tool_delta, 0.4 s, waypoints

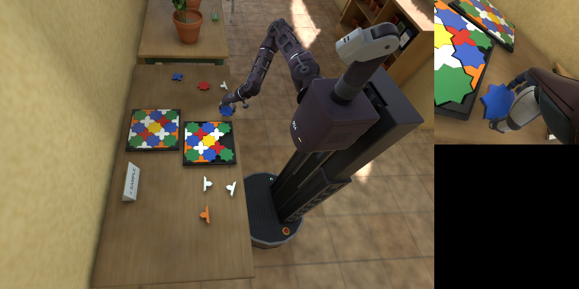R 107 913 786, 0 100 0, -97 0 24, 38, tips 12 5 105, 13 73 106, 6 38 53, -9 37 47, -19 35 42. Base. Camera 979, 5 85 53, 100 -6 0

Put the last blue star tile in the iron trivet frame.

R500501500500500501484t501518499i501482499m500499501r500500501l500500500 B491523501
